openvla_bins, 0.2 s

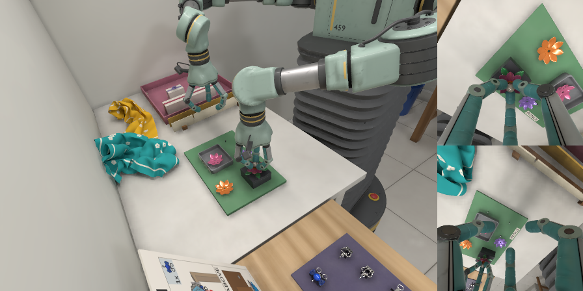R -33 -129 784, 14 74 65, 86 -41 29, 57, tips 0 -36 138, 32 18 138, -31 19 138. L 102 49 674, 14 75 65, -96 27 -11, 11, tips 0 14 146, 12 -7 146, -12 -6 147. Base. Camera 562, -14 -74 -65

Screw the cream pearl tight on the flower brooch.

128 128 128 128 128 128 102 128 128 128 128 128 128 128 128 128 128 129 128 140 190 182 0 128 128 128 128 128 128 128 128 128 128 128 128
